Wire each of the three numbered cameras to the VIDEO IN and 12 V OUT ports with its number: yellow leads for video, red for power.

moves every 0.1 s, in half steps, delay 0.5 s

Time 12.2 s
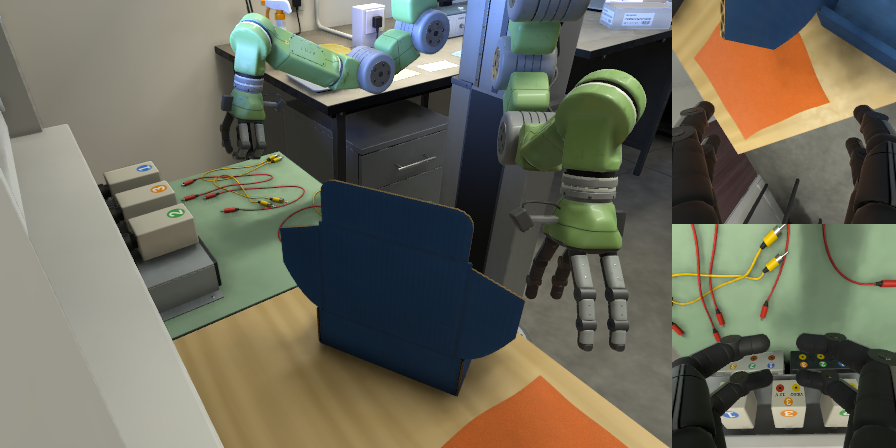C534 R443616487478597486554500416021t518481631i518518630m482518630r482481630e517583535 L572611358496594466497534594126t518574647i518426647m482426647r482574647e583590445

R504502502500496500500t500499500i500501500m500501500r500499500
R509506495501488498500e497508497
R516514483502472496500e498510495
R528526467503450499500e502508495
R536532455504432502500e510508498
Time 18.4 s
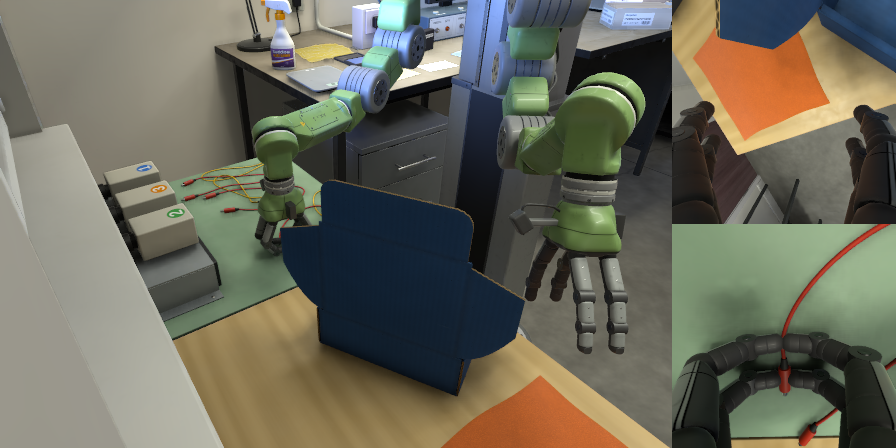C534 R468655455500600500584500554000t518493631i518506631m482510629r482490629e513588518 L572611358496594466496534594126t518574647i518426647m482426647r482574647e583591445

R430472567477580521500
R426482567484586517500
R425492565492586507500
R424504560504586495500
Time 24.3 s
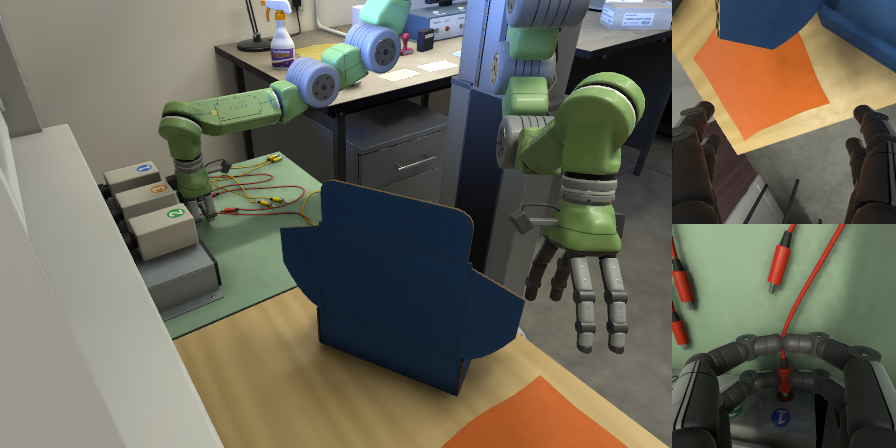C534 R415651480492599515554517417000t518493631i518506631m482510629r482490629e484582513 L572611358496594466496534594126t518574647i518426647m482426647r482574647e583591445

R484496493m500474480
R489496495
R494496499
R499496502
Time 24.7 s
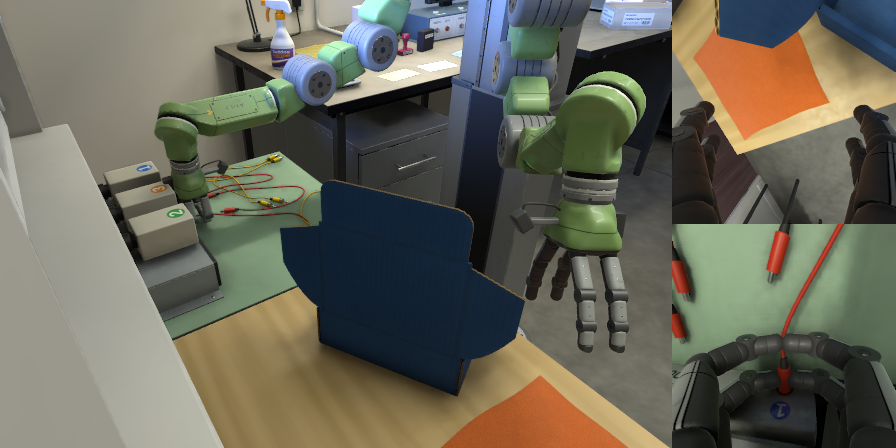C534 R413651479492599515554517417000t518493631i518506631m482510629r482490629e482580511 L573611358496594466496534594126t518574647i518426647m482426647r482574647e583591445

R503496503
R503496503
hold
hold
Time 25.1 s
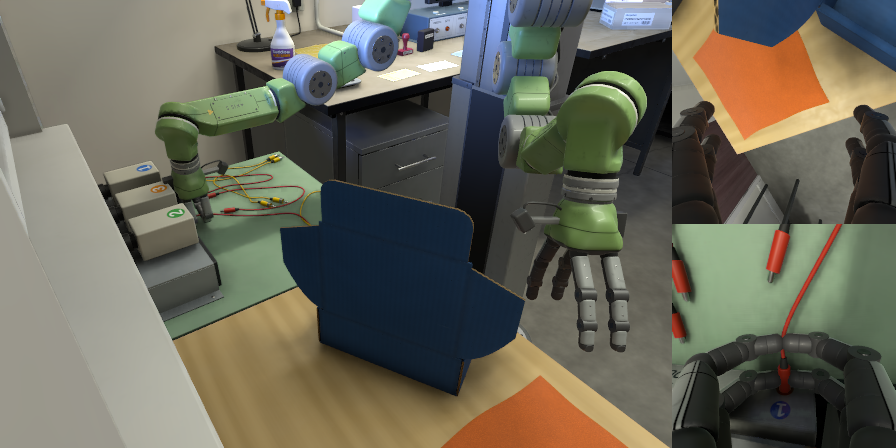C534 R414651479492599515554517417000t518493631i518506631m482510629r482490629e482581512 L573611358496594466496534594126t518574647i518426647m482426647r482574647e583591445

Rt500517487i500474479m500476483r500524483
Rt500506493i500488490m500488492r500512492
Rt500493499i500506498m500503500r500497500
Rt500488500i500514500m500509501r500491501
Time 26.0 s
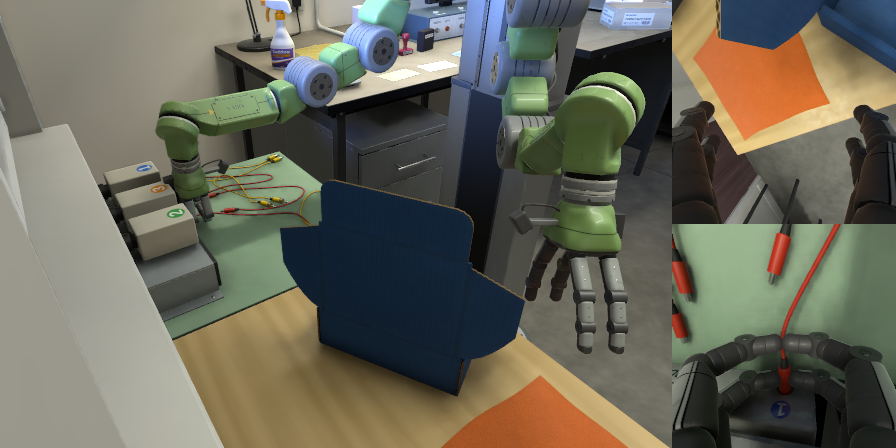C534 R414650479491599515554517418002t518489629i518508629m482512629r482488629e483581512 L572611358496594466496534594126t518574647i518426647m482426647r482574647e583591445

R506482501i500499500r500501500
R516470507498500499500
R532462521495500498500
R528464546488496492500
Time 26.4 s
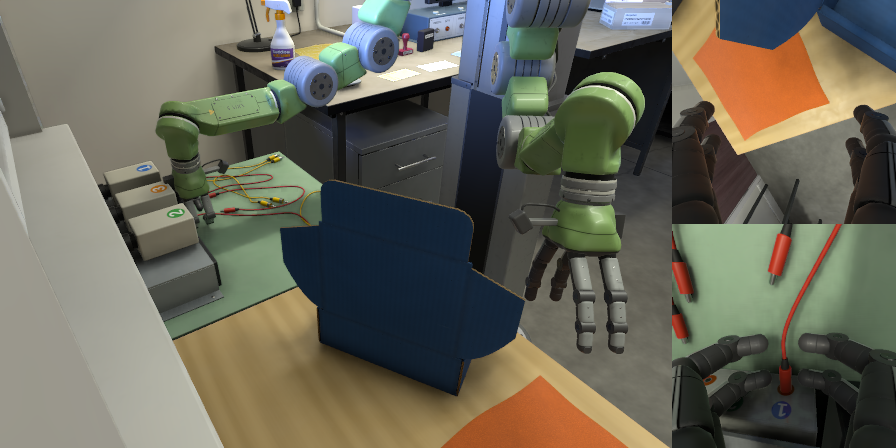C534 R414650479492599515554517417024t518480631i518520630m482521631r482480631e483581512 L572611358496594466496534594126t518574647i518426647m482426647r482574647e583591445

R506476578480486486500
R478490598473480481500
R455502605472476479500
R444512595475476478500
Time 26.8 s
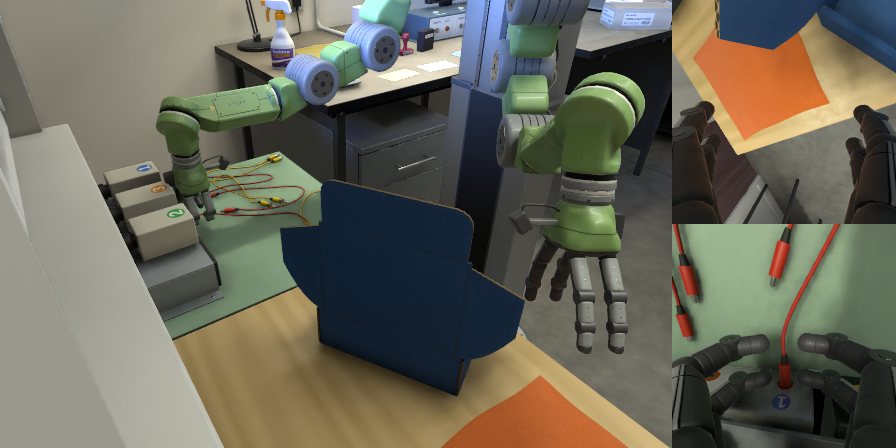C534 R416646480492599514554516417023t518481630i518520630m482520631r482480631e487581515 L572611358496594466497534594126t518574647i518426647m482426647r482574647e583590445

R446522581479478479500
R460526559484484486500
R482526529
R498520510498498499500
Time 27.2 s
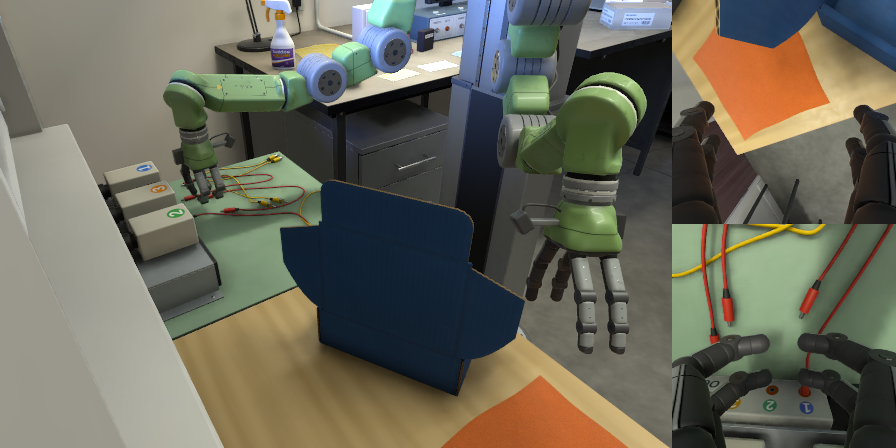C534 R416642495501600498563498422023t518481630i518520630m482520631r482481631e485582528 L573611358496594466496534594126t518574647i518426647m482426647r482574647e583590445

hold
R502500501
hold
hold
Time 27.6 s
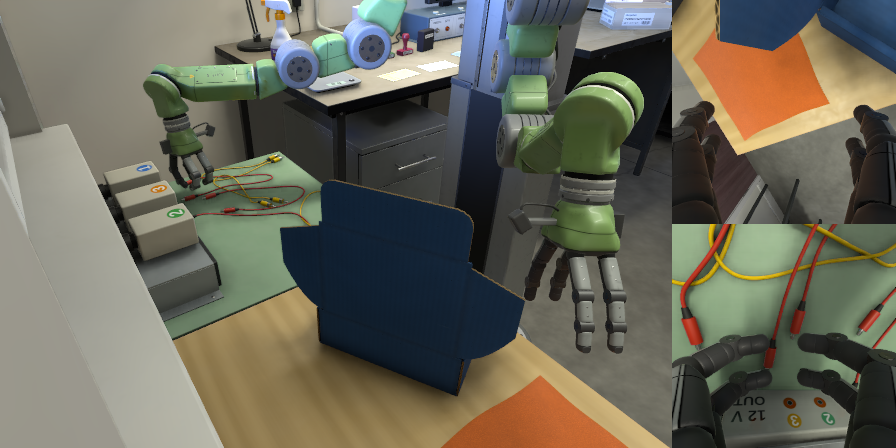C534 R406647510515598485572478434023t518481630i518519630m482520631r482481631e472577534 L572611358496594466497534594126t518574647i518426647m482426647r482574647e583590445

R502500501
Rt500502500i500498500m500497500r500502500
R502506501502500501500t500503498i500494497m500494497r500506497
R502514501t500501500i500498500m500498500r500502500
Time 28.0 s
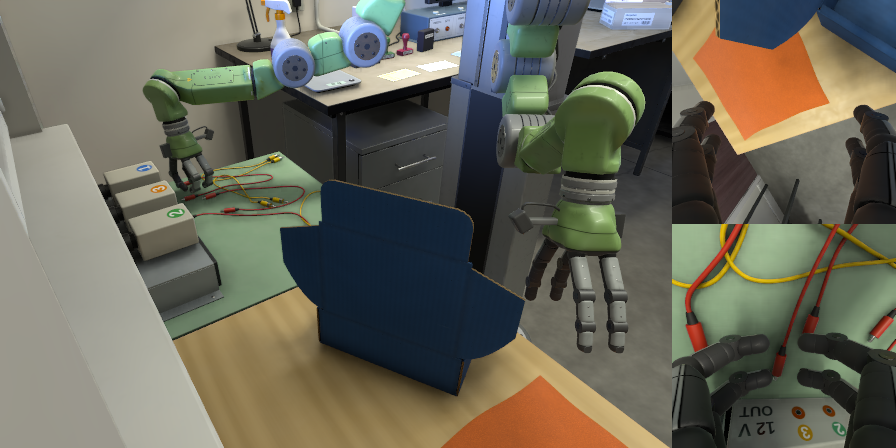C534 R406649510515598484572478434023t518481630i518519630m482520631r482481631e472577534 L572611358496594466496534594126t518574647i518426647m482426647r482574647e583590445

R502520501502500501500t500503499i500494498m500494498r500506498
R500518500502500501500t500508496i500488494m500488494r500512494
R500514500t500500501i500502501m500502501r500498501
R502508501
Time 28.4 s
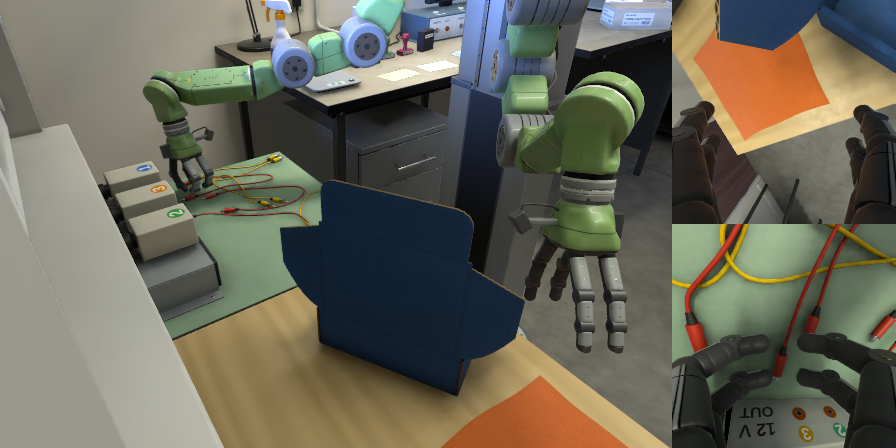C534 R406650510515598485572479434019t518482630i518517630m482517630r482483630e472577534 L572611358496594466496534594126t518574647i518426647m482426647r482574647e583590445

Rm500509505r500491504
Rm500507505r500496502
Rm500506504r500499500
Rm500501501
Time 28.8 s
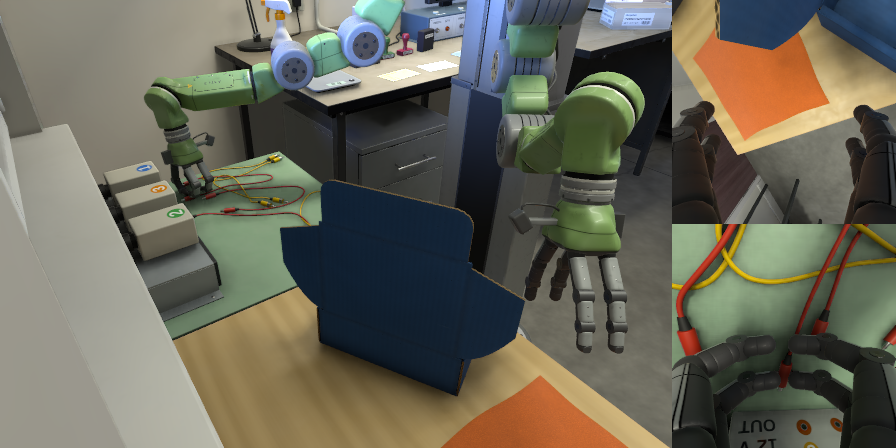C534 R406654510515598486572480434006t518488628i518509626m482509626r482491627e471578533 L572611358496594466496534594126t518574647i518426647m482426647r482574647e583590445

R502502501t500504501i500498501m500496500r500502501
Rt500505501i500496501m500494499r500504501
R503504499i500495500m500494499r500504501
Rt500503500i500495499m500494499r500505500
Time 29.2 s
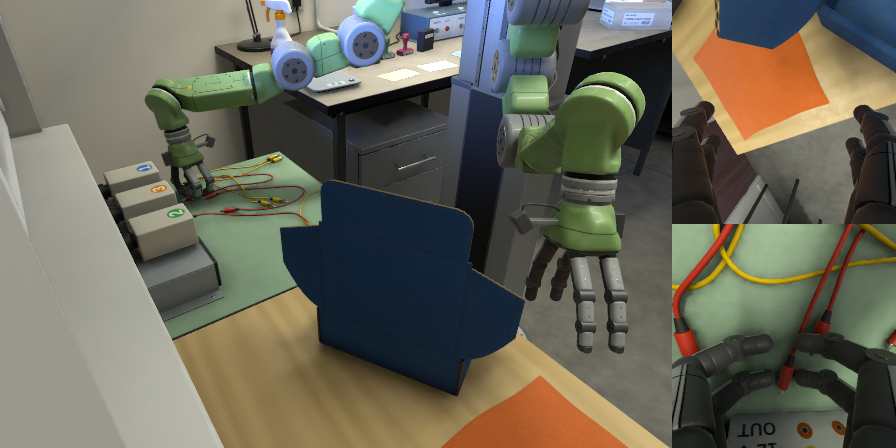C534 R406654510515598486572480433017t518484630i518517630m482519631r482483630e471578533 L572611358496594466496534594126t518574647i518426647m482426647r482574647e583590445

R504504500t500502500i500495499m500495499r500505500
Rt500503500i500495500m500500499r500500501
Rt500503500i500495500r500499500
Rt500504500i500495500
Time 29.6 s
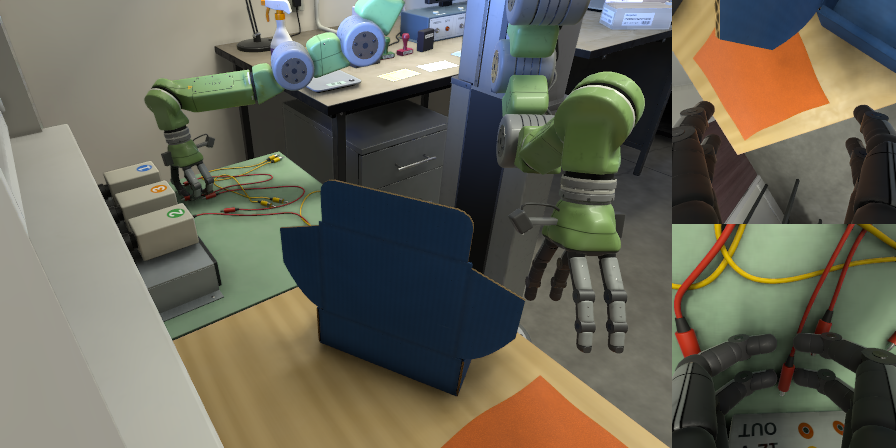C534 R406654511515598486572480433009t518488630i518514631m482514631r482487630e471578533 L572611358496594466496534594126t518574647i518426647m482426647r482574647e583590445

Rt500504500i500495500m500500501
Rt500504500i500495500m500500501
Rt500504500i500494500
Rt500505499
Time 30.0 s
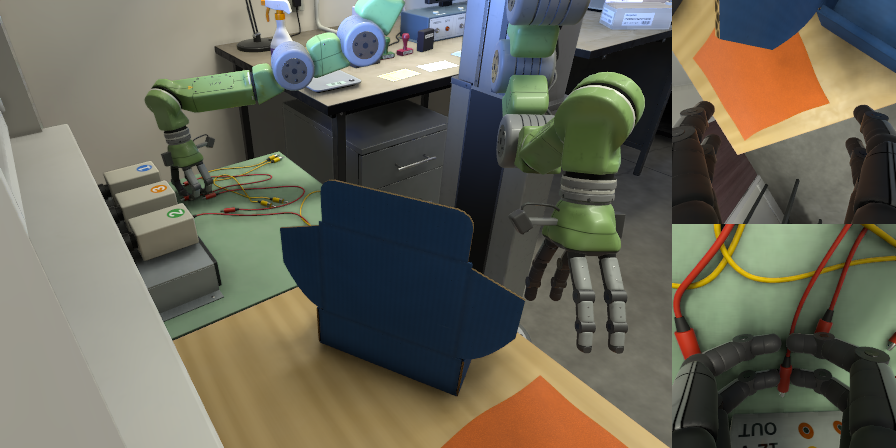C534 R406654510514598486572480433001t518492631i518509631m482513630r482488630e471578533 L572611358496594466496534594126t518574647i518426647m482426647r482574647e583590445

Rt500505499i500494499
R502500501t500504497i500493496m500493497r500505498
R504494502t500512490i500481487m500482489r500517490
R504484500t500518483i500472476m500474480r500526481
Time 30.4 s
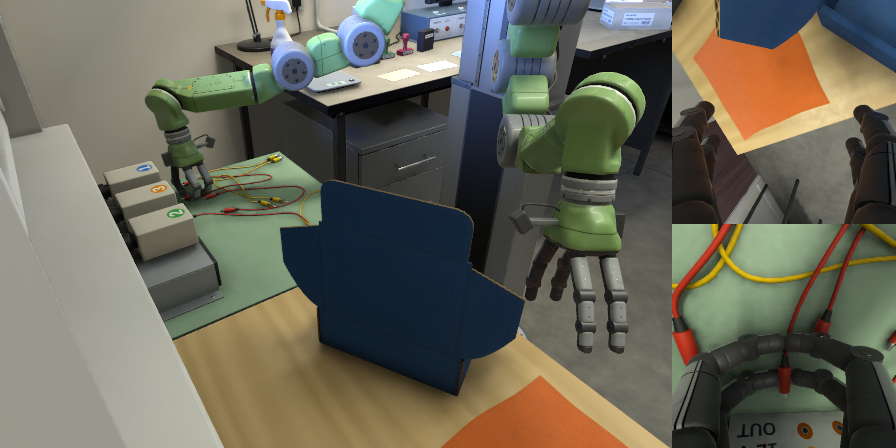C534 R406654510515598486572480433000t518495632i518507632m482513631r482487630e471578533 L572611358496594466496534594126t518574647i518426647m482426647r482574647e583590445

R506472492500502500500t500520482i500470473m500473478r500527479
R520466465498506495500t500519483i500471474
R533468438493510490500i500471475m500473479
R536482422492512488500
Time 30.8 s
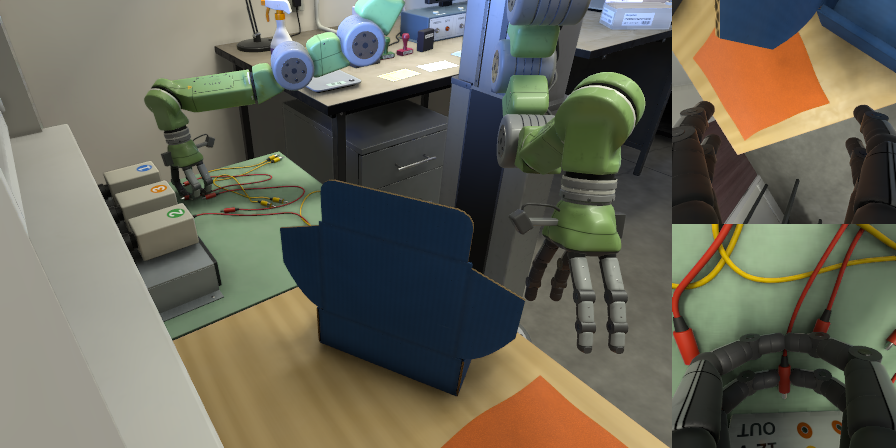C534 R406654510515598486572480433000t518496631i518506632m482511630r482489630e471578533 L572611358496594466496534594126t518574647i518426647m482426647r482574647e583590445

R530498419492512488500
R513512442493508490500e485486476 Le500502500
R497518472e478486486
R493510490
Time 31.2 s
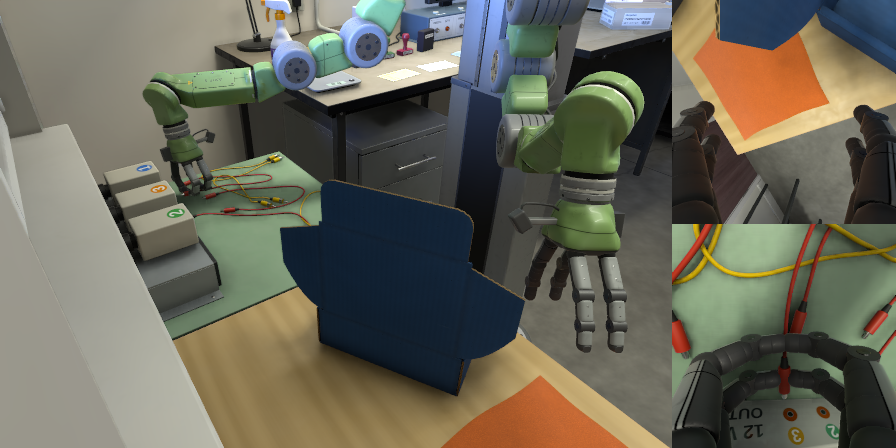C534 R410648503518597484568476431000t518497630i518506630m482510630r482489629e473578531 L572611358496594466496534594126t518574647i518426647m482426647r482574647e583590445

R498504499
hold
hold
hold
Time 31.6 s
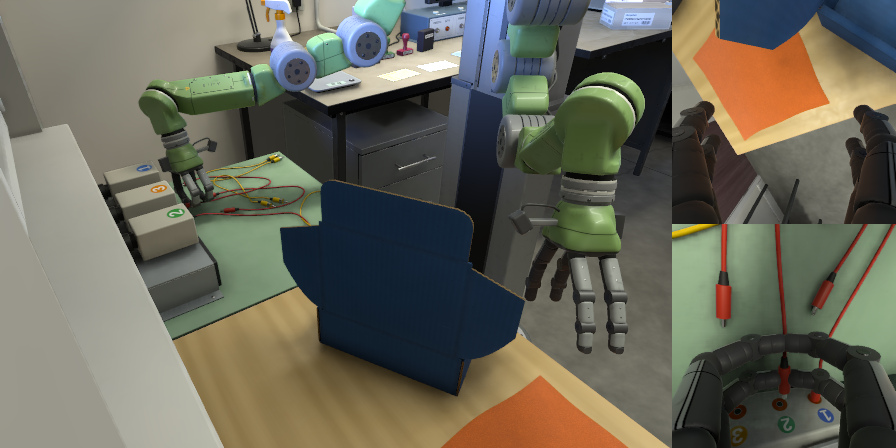C534 R413650491523595479562469428000t518497630i518506630m482510630r482489629e471576526 L572611358496594466496534594126t518574647i518426647m482426647r482574647e583591445

hold
R496498498504508495500
R492496494507516490500
R491496491
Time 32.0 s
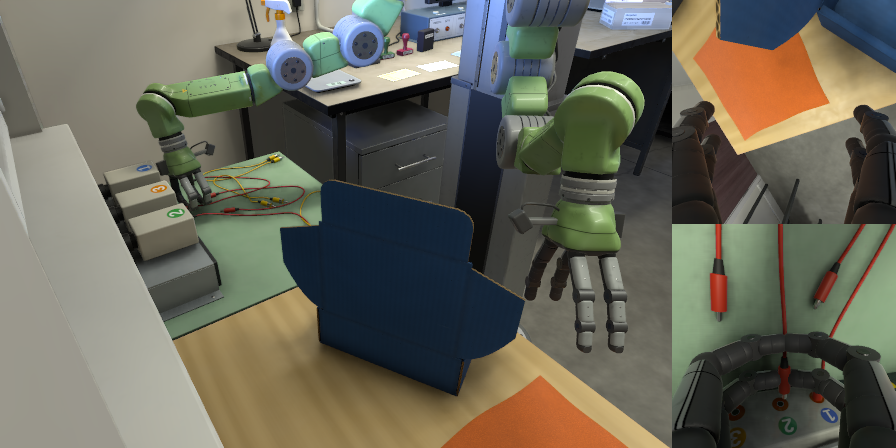C534 R412650490523595479562469428000t518497630i518506630m482510630r482489629e471576526 L572611358496594466496534594126t518574647i518426647m482426647r482574647e583591445

R492500494501506498500
R492498494e487496494
R490494493
R486494492
R483494490
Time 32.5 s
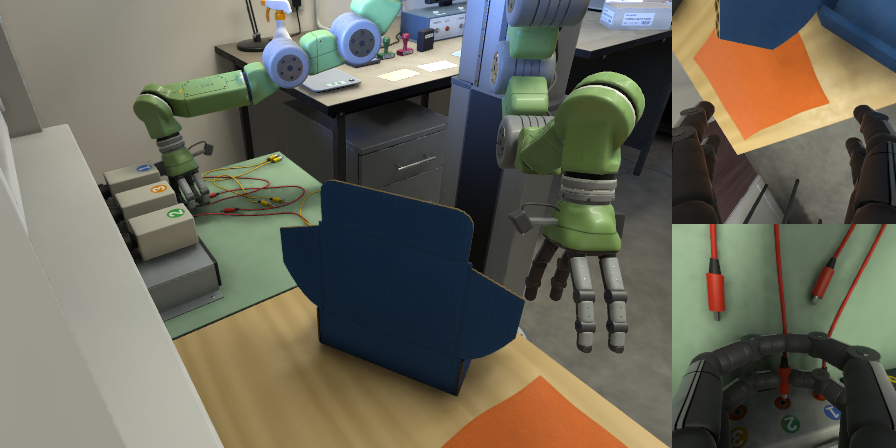C534 R411650489526595480556469423000t518497630i518506630m482510630r482489629e466572524 L572611358496594466496534594126t518574647i518426647m482426647r482574647e583591445

R481496489
R483496490
R483496490r500526480
R484496491
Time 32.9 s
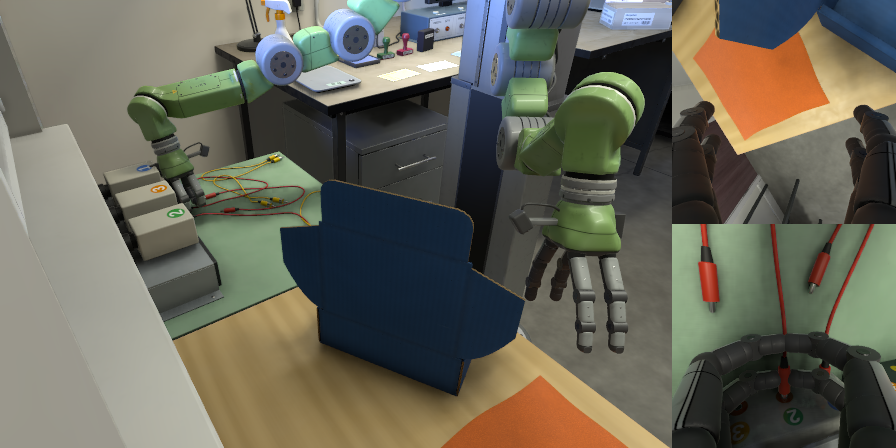C534 R409650488526594480555468422000t518497630i518506630m482510629r482490629e464571523 L572611358496594466496534594126t518574647i518426647m482426647r482574647e583591445

R489496495e501502498
R496496498e510520502
R501496503e510520502
R505496504e506514501
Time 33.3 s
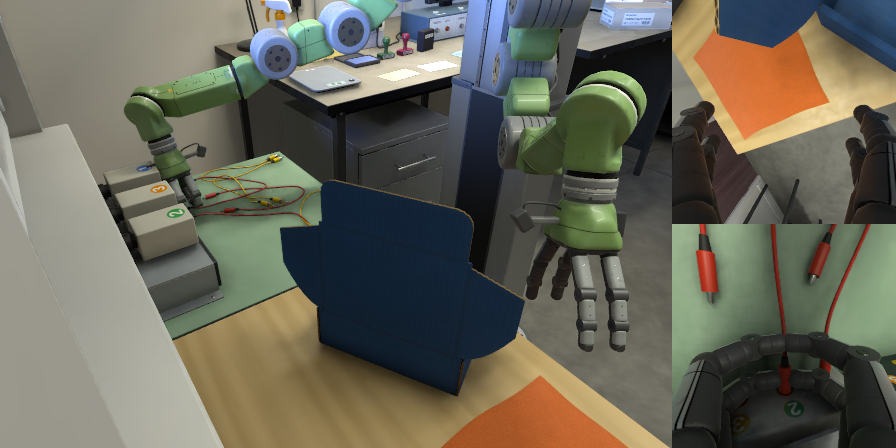C534 R408650487525595479554468422000t518497630i518506630m482510629r482490629e461568522 L573611358495594466496534594126t518574647i518426647m482426647r482574647e583591445

hold
R504496502
hold
hold
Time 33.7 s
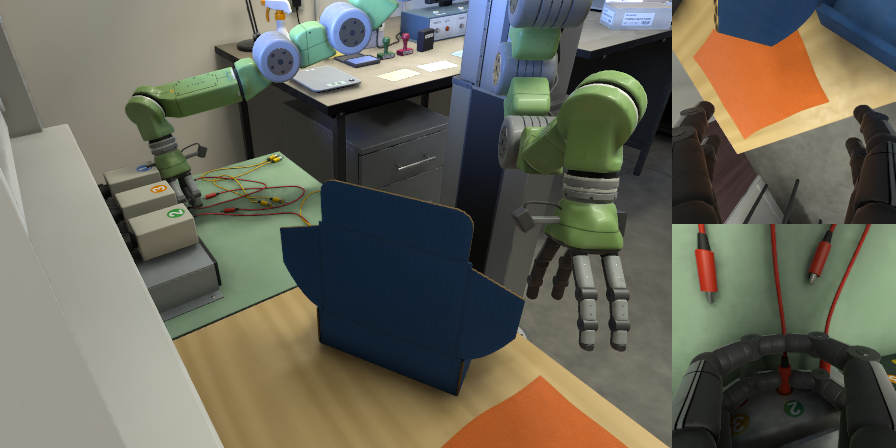C534 R408650487525595479554469422000t518497630i518506630m482510629r482490629e464573523 L573611358496594466496534594126t518574647i518426647m482426647r482574647e583591445

hold
hold
hold
R505496502
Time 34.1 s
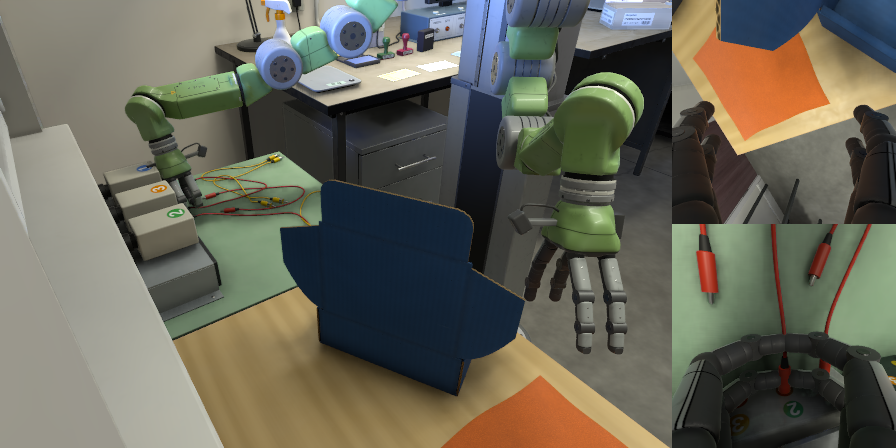C534 R408650487525595479555469422000t518497630i518506630m482510629r482490629e465575523 L572611358496594466496534594126t518574647i518426647m482426647r482574647e583591445

hold
hold
R504498502
hold
hold
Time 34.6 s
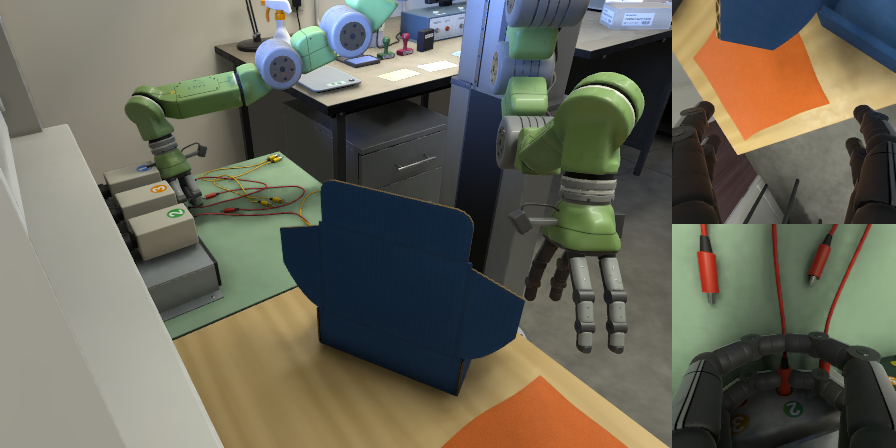C534 R408650488525595479555469422000t518497630i518506630m482510629r482490629e465574524 L572611358496594466496534594126t518574647i518426647m482426647r482574647e583591445

hold
hold
Rt500513488i500477481m500479484r500521484
Rt500499496i500494494m500493495r500507495
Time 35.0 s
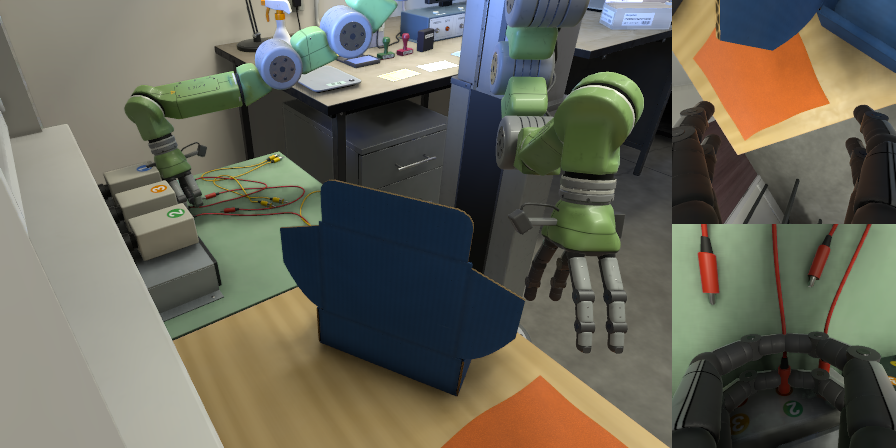C534 R408650488525595479555469422000t518497630i518506630m482510629r482490629e465574524 L572611358496594466496534594126t518574647i518426647m482426647r482574647e583591445

Rt500487501i500510499m500506500r500494500
Rt500485502i500515501m500510501r500491501
Rm500510502r500490502
Rt500495500m500506501
Rm500502500r500498500
Ri500501500
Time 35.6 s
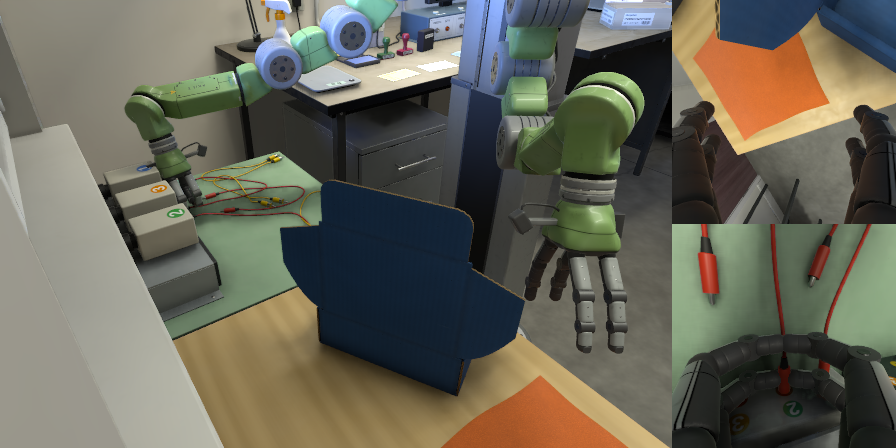C534 R408650488525595479555469422000t518492629i518506628m482511629r482488629e465574524 L572611358496594466496534594126t518574647i518426647m482426647r482574647e583591445

Rm500499500r500501500
R502496501
R502488505r500501500
R502478510
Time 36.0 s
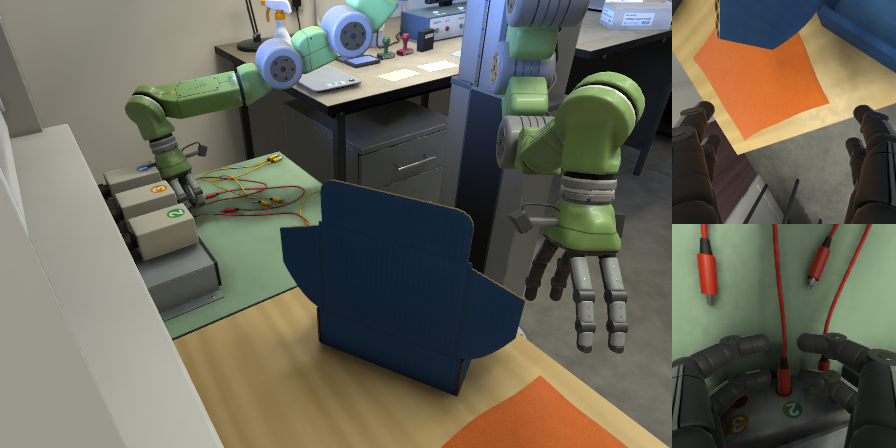C534 R409650488525595480555469423023t518480631i518520630m482520630r482480630e465574524 L572611358496594466496534594126t518574647i518426647m482426647r482574647e583591445

R514468522505498504500
R533462535508498510500
R546474554514504517500
R549492577522510525500
R543510585523512526500
R532524580522512523500
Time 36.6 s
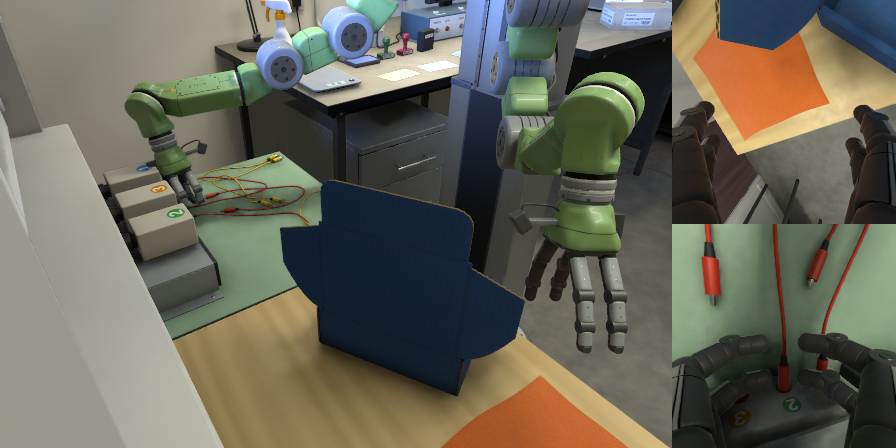C534 R409647489525595480555469423023t518480631i518520630m482519630r482480631e467576525 L572611358496594466496534594126t518574647i518426647m482426647r482574647e583591445

R519530555517510516500
R508530526
R503520508
hold
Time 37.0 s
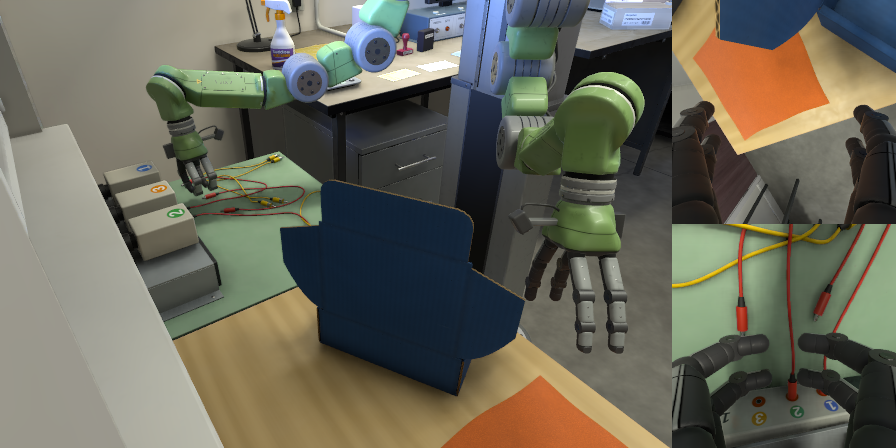C534 R417643502510599491555487418023t518480631i518520630m482519630r482481631e487589531 L572611358496594466496534594126t518574647i518426647m482426647r482574647e583591445

hold
R502498501
Rt500502500i500499500m500498500r500502500
R499506502500502500500t500503498i500496498m500496498r500504498
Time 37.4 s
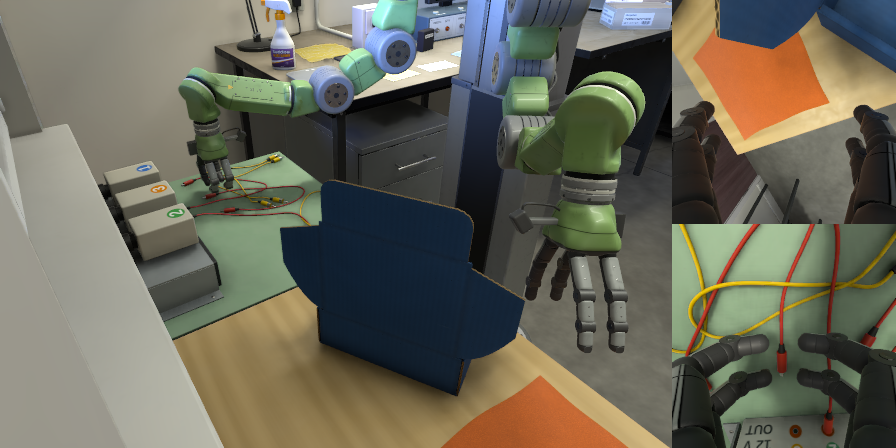C534 R420649511500600499551500414023t518480631i518520630m482519630r482481631e494594533 L572611358496594466496534594126t518574647i518426647m482426647r482574647e583591445

R499516502502504501500t500501500i500499500m500499500r500501500
R500520500502504501500t500502499i500495498m500495498r500505498
R498518499t500507497i500489495m500488495r500512495
R499514502500502500500t500500501i500500501m500500501r500500501
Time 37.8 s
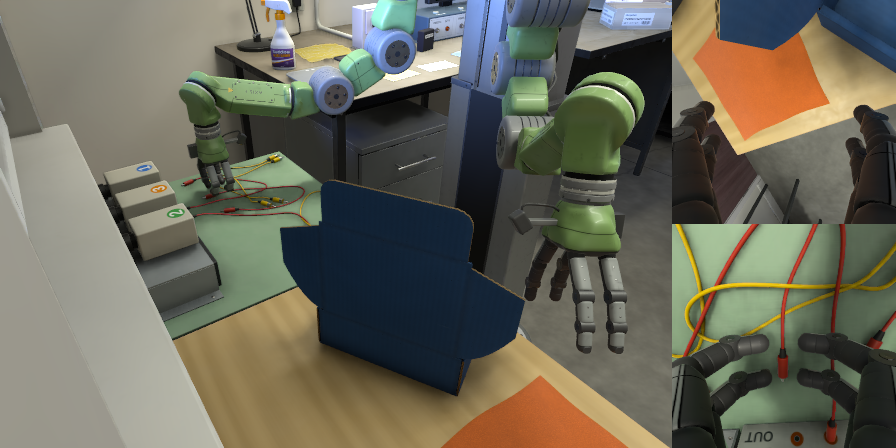C534 R420650511500600500551500414023t518480631i518520630m482519630r482481631e494594533 L572611358496594466496534594126t518574647i518426647m482426647r482574647e583591445

R501510503t500498502
Rm500507504r500494503
Rm500503501
hold
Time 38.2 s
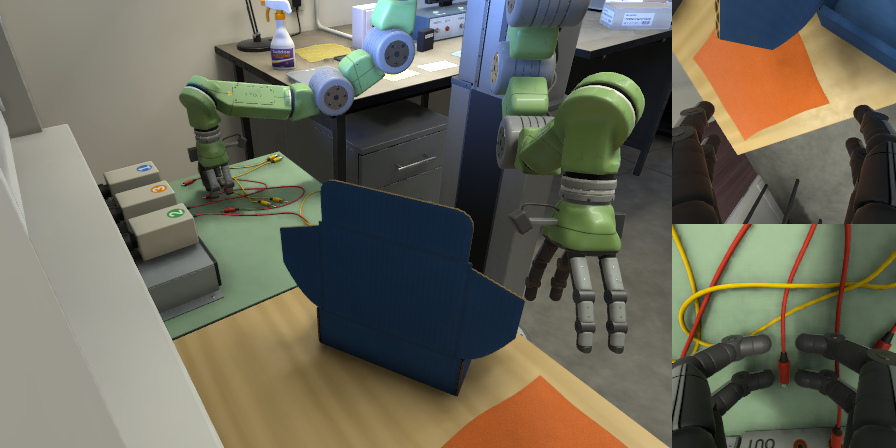C534 R420653511500600501549501413016t518483630i518516629m482515629r482485629e494595533 L572611358496594466496534594126t518574647i518426647m482426647r482574647e583591445

hold
hold
hold
R498500499
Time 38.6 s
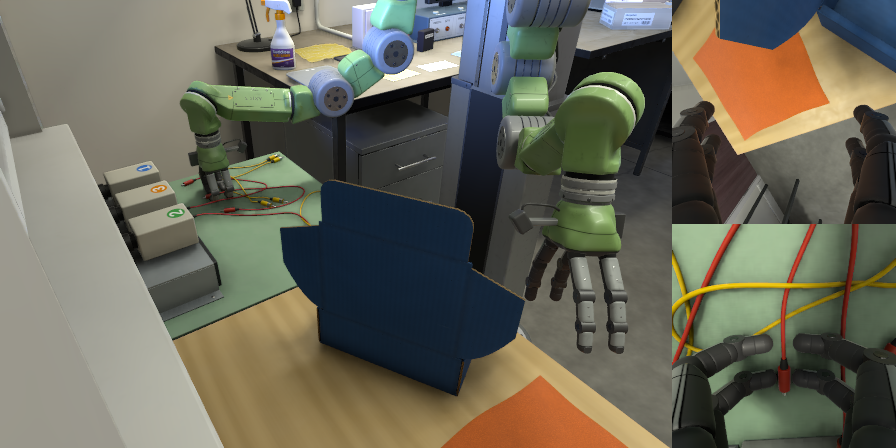C534 R420655511500600501548501413017t518483631i518516630m482516631r482484630e494595533 L572611358496594466496534594126t518574647i518426647m482426647r482574647e583591445

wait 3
R502502501t500506500i500496500m500496500r500505500
R502504501i500495500m500495500
Rt500505500r500505500
Rt500503500i500495500m500495500r500505500
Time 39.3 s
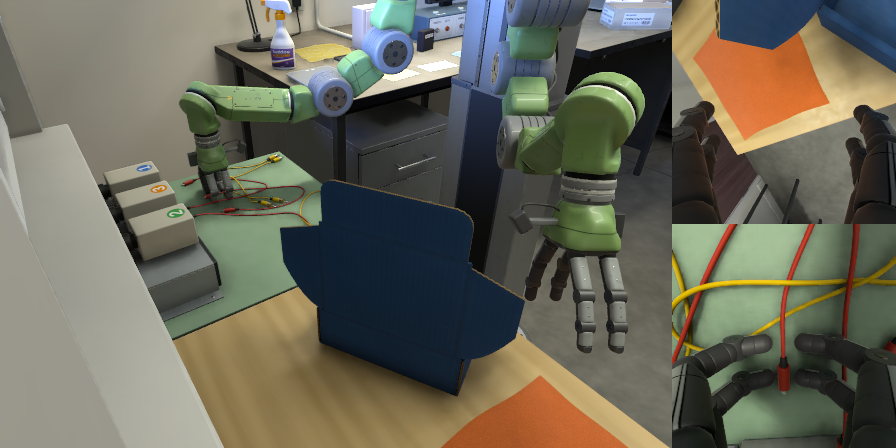C534 R419655511500600501549501413018t518483631i518517630m482517630r482483631e493595533 L572611358496594466496534594126t518574647i518426647m482426647r482574647e583591445

Rt500503500i500495500m500500501r500500501
Rt500503500i500495500r500499500
Rt500503500i500495500m500501500
Rt500504500i500495500
Ri500495500
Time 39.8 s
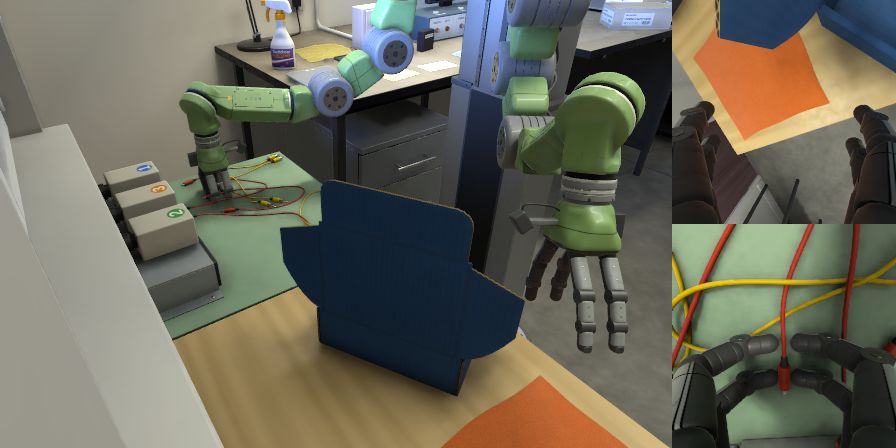C534 R419655511500600501549501413007t518489630i518512630m482513630r482487631e493595533 L572611358496594466496534594126t518574647i518426647m482426647r482574647e583591445

Rt500504500i500495500
R501506503t500503497i500493496m500493497r500507497
R501506503t500511491i500482487m500482489r500518489
R499502502t500518485i500473477m500474480r500526480
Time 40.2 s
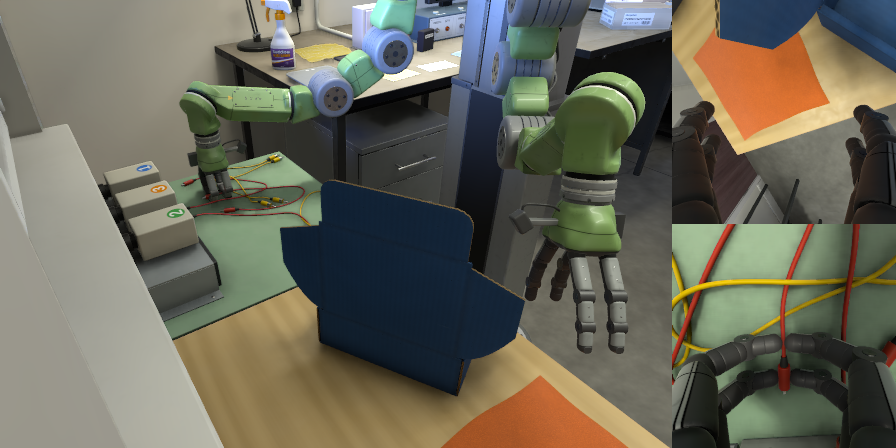C534 R419655511500600501549501413000t518492631i518508631m482513631r482487631e493595533 L572611358496594466496534594126t518574647i518426647m482426647r482574647e583591445

R500494500t500519485i500472476m500473479r500527479
R498480499t500517487i500474479m500474481
R495468496495498498500r500526481
R481464478476494485500
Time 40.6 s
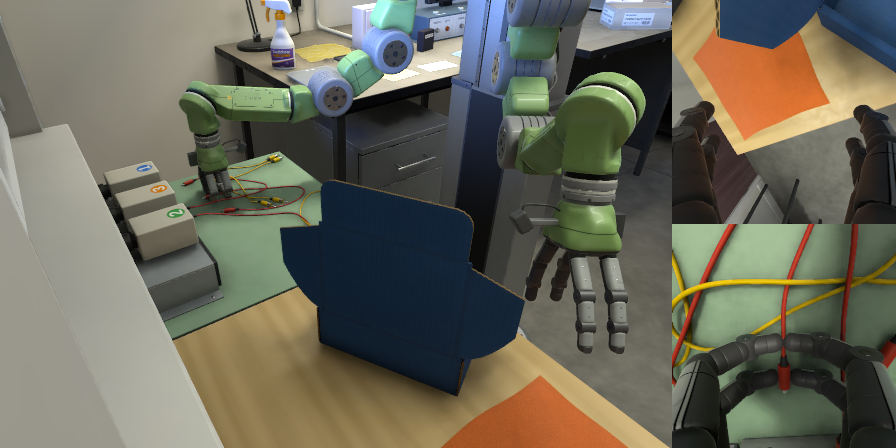C534 R419655511500600501549501413000t518493631i518507631m482511630r482488630e493595533 L572611358496594466496534594126t518574647i518426647m482426647r482574647e583591445

R463468461460490473500t500517487
R449484457463490475500
R448504461477494483500
R459514470488498492500
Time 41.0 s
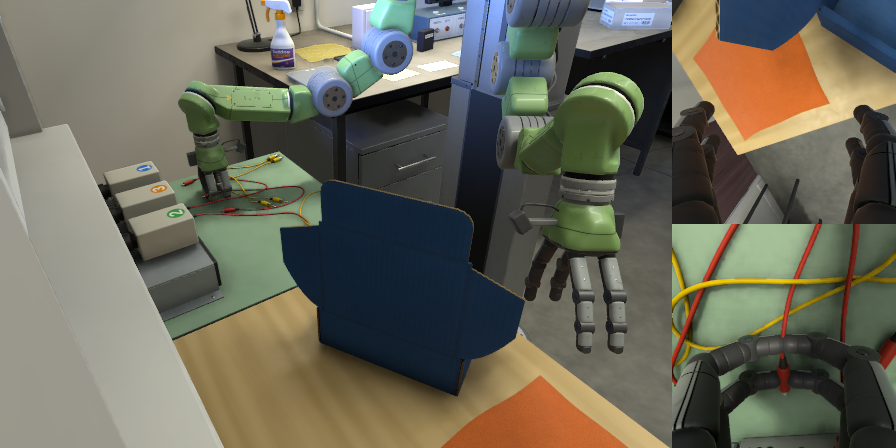C534 R419653511500600500549500413000t518495629i518504629m482510628r482490628e492594533 L572611358496594466496534594126t518574647i518426647m482426647r482574647e583591445

R474512479
R489506491
hold
hold
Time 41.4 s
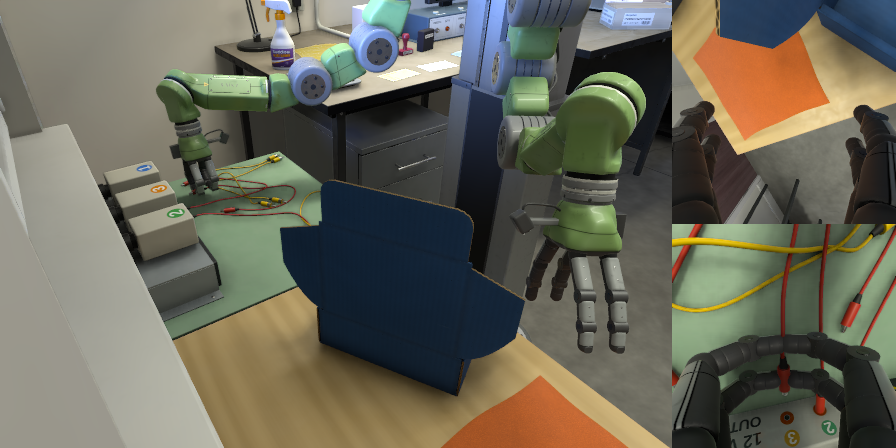C534 R411649502516596479552473419000t518495629i518504629m482510628r482490628e474584532 L572611358496594466496534594126t518574647i518426647m482426647r482574647e583591445

hold
hold
R497496497500502500500
R494494493500504500500
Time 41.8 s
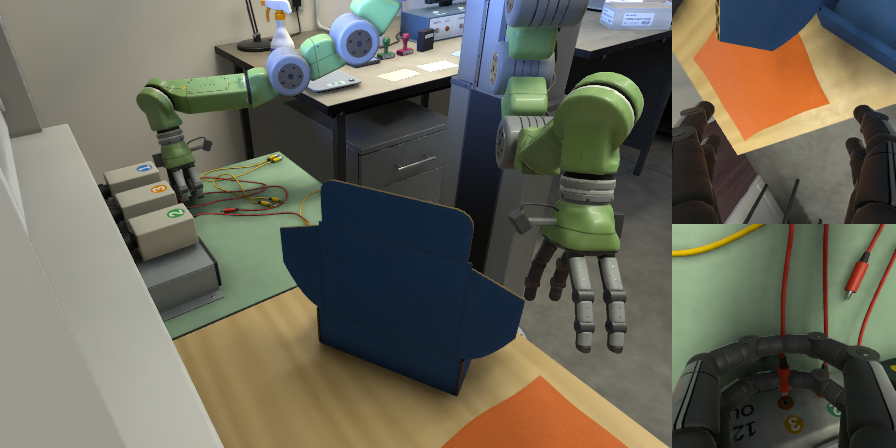C534 R406651499518595476551469420000t518495629i518504629m482510628r482490628e469580531 L572611358496594466496534594126t518574647i518426647m482426647r482574647e583591445

R493496492
R494502495
R490500493
R490500493
